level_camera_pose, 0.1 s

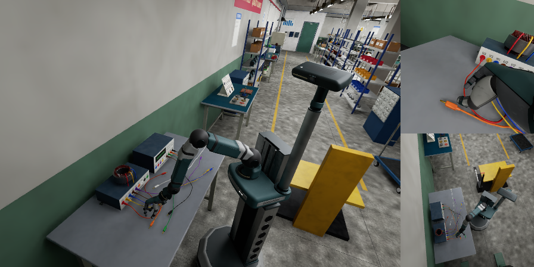R -217 1059 783, -13 90 -41, -94 3 35, 13, tips 15 27 124, 15 67 125, 6 43 74. Base. Camera 1108, 4 51 86, 100 -8 0
R446765446487590459406503535013t500500500i500500500m500500500 B500500500

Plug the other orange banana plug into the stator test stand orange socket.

R446765445487590459406503535011t500503500i500498500
